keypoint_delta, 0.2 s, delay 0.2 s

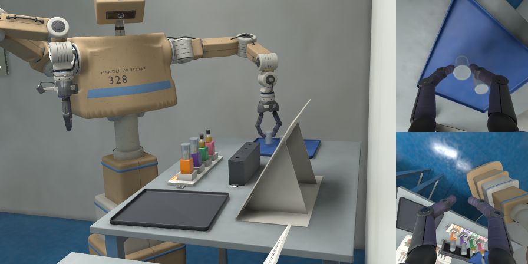R -435 285 1498, 0 100 0, -18 0 98, 23, tips 0 -20 146, 0 20 146. L 278 451 1943, 0 100 0, 97 0 24, 26, tips 0 22 146, 0 -21 146. Base. Camera 1357, -1 21 98, 100 5 0

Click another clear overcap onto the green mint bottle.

R500500500498500504500500495i500500500 L436445440486501497514501504t500488496i500518493 B500500500
